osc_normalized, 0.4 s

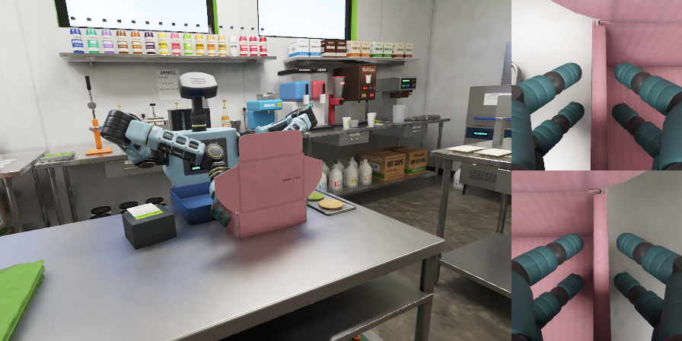R 572 -64 49, 71 -1 -71, 0 -100 1, 24, tips 19 -18 130, 19 23 131, -19 23 130, -19 -19 129. L 574 160 50, 71 -1 -71, -1 -100 0, 24, tips 19 21 131, 19 -19 130, -19 -19 130, -19 21 129. Base. Camera 1343 -354 390, -88 42 -24, 44 90 -5

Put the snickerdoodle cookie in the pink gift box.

[-0.208, -0.122, 0.368, 0.009, 0.012, 0.055, -0.24, 0.000, -0.081, 0.003, 0.000, 0.057, 0.000, 0.000, 0.069, 0.001, 0.000, -0.073, 0.007, -0.201, 0.143, 0.335, -0.026, 0.144, 0.077, -0.56, 0.000, 0.116, 0.008, 0.000, -0.129, 0.005, 0.000, -0.134, 0.007, 0.000, 0.115, 0.008, 0.000, 0.000, 0.000]
